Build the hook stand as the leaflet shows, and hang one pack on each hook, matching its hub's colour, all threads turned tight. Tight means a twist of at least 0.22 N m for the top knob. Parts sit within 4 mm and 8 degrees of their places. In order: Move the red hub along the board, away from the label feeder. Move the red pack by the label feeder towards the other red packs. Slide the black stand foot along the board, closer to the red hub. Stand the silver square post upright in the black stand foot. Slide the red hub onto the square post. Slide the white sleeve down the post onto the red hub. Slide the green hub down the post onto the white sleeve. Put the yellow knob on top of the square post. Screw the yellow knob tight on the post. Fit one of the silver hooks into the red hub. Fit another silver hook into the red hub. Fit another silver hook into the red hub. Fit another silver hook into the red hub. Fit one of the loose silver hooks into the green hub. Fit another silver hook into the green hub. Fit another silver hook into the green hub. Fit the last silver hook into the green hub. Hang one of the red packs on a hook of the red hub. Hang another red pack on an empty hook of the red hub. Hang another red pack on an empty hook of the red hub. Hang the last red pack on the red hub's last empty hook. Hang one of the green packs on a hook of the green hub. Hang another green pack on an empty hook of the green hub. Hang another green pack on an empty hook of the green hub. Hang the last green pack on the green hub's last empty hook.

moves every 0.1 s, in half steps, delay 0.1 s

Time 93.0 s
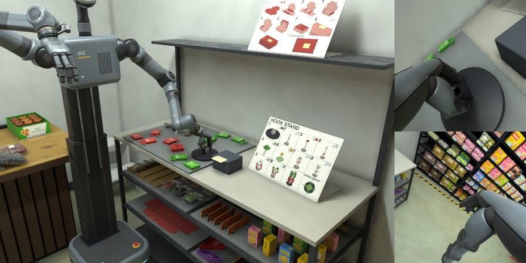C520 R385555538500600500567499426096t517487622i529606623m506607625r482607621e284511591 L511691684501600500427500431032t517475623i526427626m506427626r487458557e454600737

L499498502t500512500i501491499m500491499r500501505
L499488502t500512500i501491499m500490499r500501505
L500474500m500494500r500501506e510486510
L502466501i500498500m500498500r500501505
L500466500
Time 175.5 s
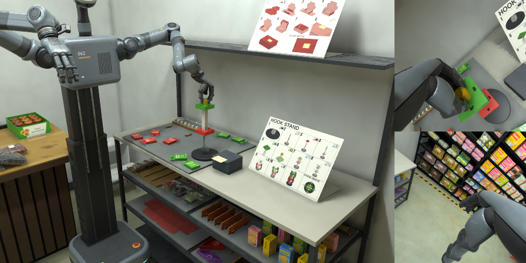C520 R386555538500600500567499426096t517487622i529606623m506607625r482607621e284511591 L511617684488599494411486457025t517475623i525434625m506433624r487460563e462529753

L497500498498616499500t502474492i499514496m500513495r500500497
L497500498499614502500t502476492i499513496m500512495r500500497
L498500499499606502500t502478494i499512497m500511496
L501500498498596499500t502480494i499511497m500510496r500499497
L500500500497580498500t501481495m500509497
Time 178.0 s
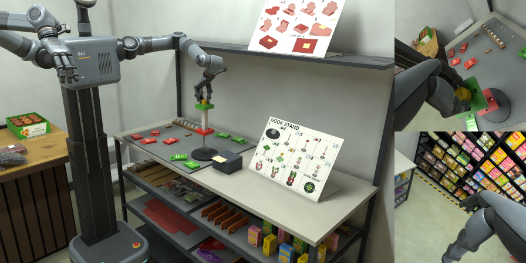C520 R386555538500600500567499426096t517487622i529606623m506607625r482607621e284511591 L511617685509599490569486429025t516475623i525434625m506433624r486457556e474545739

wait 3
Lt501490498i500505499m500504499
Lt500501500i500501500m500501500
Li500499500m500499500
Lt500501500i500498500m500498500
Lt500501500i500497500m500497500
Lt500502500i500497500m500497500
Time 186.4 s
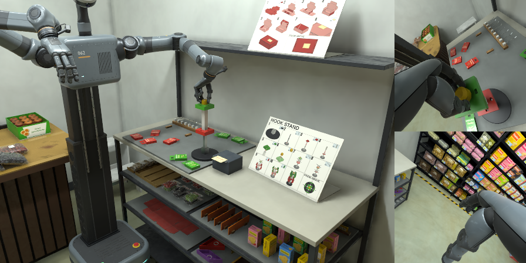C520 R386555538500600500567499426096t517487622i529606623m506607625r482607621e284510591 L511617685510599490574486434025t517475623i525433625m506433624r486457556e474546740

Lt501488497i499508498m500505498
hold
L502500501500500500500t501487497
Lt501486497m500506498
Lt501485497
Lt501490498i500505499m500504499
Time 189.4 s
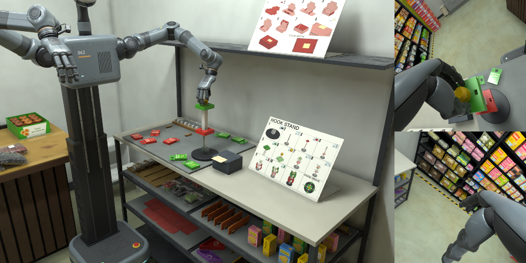C520 R386555539500600500567499426096t517487622i529606623m506607625r482607621e284510591 L510617685505599514534485593038t517480624i526426624m506426625r487460567e462528753

L501500498497404500500
L501498498498414499500
L502500501500422500500
L500500500498432499500
L500500500498440499500
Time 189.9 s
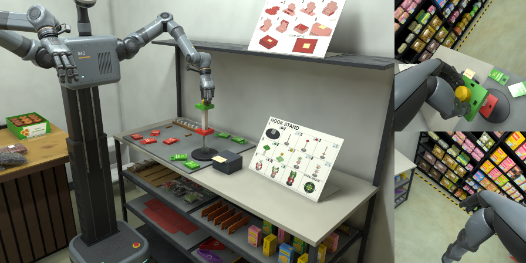C520 R386555539500600500567499426096t517487622i529606623m506607625r482607621e284511591 L511617685494599513458486589038t517480624i526426624m506426625r487460567e454517755

L498500499499442502500
L500500497499440502500e494492501
L500500497500436500500
L501500498500434500500
L502502501500428500500
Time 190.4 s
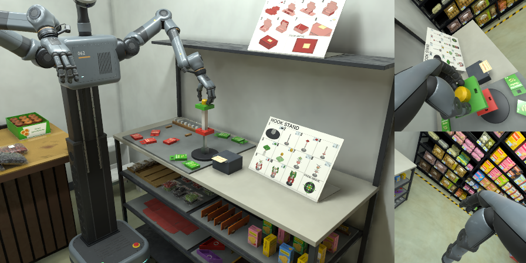C520 R386555539500600500567499426096t517487622i529606623m506607625r482607621e284511591 L510617684488599508416485552038t517480624i526426624m506426625r487460567e453515754

L503500502500410500500
L504500501500394500500
L504500501500388500500
L502500501500390500500
L500500503502404501500
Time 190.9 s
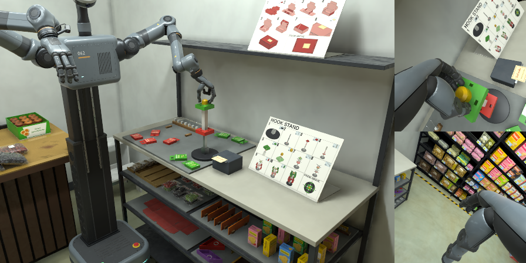C520 R385555539501600500567499426096t517487622i529606623m506607625r482607621e284511591 L511617684487599494408486463038t517480624i526426624m506426625r487460567e460527754

L499500502502426501500
L499500502502460501500
L497500500502486501500
hold
hold
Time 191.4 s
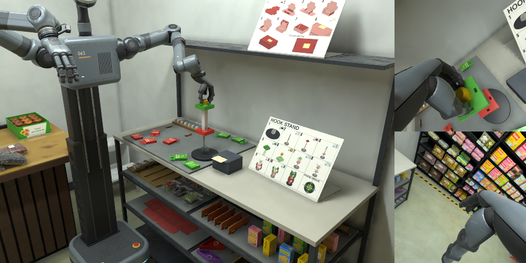C520 R386555539500600500567499426096t517487622i529606623m506607625r482607621e284511591 L511617684490599491427486433038t517480624i526426624m506426625r487460567e465535752

L500500500500498500500t500496500i500503500m500504500
L500502500500496500500t500495500i499509500m500505500
Lt500495500i499510500m500505500
Lt500495500i500504500m500505500
L500500500t500499500i500499500m500501500
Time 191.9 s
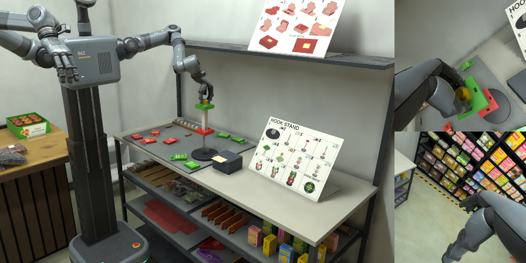C520 R386555538500600500567499426096t517487622i529606623m506607625r482607621e284511591 L511618684490599491428486432029t517477624i525432625m506432625r487460567e465536752

L500500500500504500500t501487497i500505499m500505498r500500499
L500500500500524500500t502477493i499511497m500509496r500500497
L500500500500548500500
L501500498498578499500i499512497m500510497r500500497
L500500497498600499500t502479494i499513497r500500497
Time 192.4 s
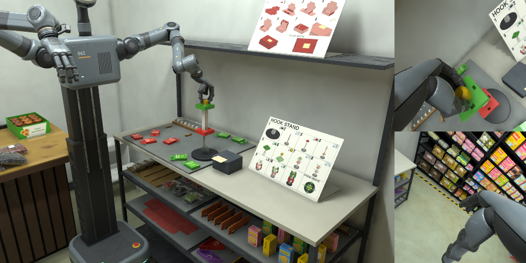C520 R386555538500600500567499426096t517487622i529606623m506607625r482607621e284511591 L511618684488599495409486461025t517474623i525432625m506433624r487460564e461529754

L497500498500610500500t502477493i499514496m500512496r500500497
L497500498499610502500t502474491i499515495r500500497
L498500499497600500500m500512495r500500497
L498500499498588499500t502476492i499514496
L498500499498578499500t503477493i499513497m500511496r500499498
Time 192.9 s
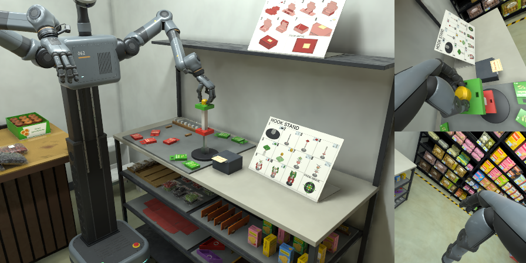C520 R386555539500600500567499426096t517487622i529606623m506607625r482607621e284511591 L510618684488599508415486551025t517474623i525433624m506433624r487460559e453515754

L500500500498568499500t502478493r500499498
L499500502500562500500m500510496
L499500502500558500500t502479494i499512496r500499499
L498500499500560500500t502485496i499510497m500507497r500499499
L497500500501566498500t501487497i499509498m500506498
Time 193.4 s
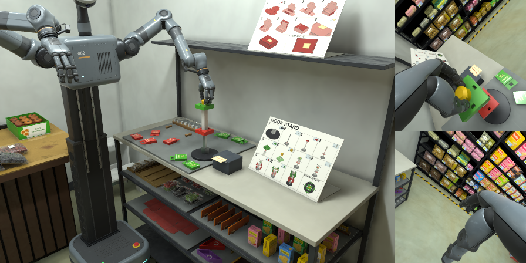C520 R385555538501600500567499426096t517487622i529606623m506607625r482607621e284511591 L511618684494599513457486589025t517474623i525432625m506433624r487458557e454517754

L496500499500570500500r500499499
L497500500500576500500t501484496m500507498
L497500500500590500500t501486497m500506498
L496500502500606500500t501485496
L498500503500612500500t501483496i499510497m500507497
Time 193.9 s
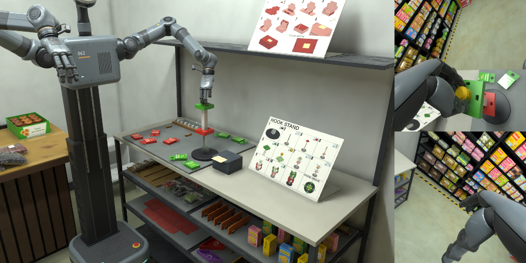C520 R386555539501600500567499426096t517487622i529606623m506607625r482607621e284511591 L510618684505599513534486593026t517475623i525432625m506433625r486457556e461528753

L500502503501614498500t501481495i499511497m500508497
L500500503501614498500t502481495
L499500504501612498500t502480495i499512497
L502502504501612498500m500509497
L502500504501614498500
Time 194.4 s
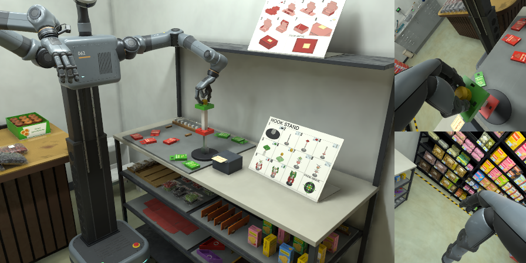C520 R386555539500600500567499426096t517487622i529606623m506607625r482607621e284511591 L510618685513599502598487517025t517474623i525432625m506433624r486457556e471543745

L503500502501614498500e518524469
L503502502501610498500
L504502501500598497500t502482495i499511497m500508497
L502500501500578497500
L502500501501544498500
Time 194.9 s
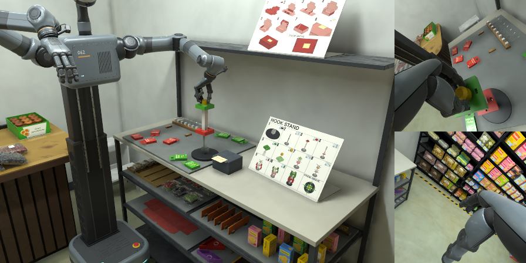C520 R385555538500600500567499426096t517487622i529606623m506607625r482607621e284510591 L511618685509599490572486432025t517474624i525432625m506433625r486457556e474547740

L502502501501514498500t501486496i499509497m500506497
Lt501489497i499508498m500505498
hold
Lt501486497i499508498
Lt501484496i499509498m500506498
Lt500492499i500504499m500503499
Lt500501500i500499500m500499500
L500500500
Lt500502500i500498500m500498500
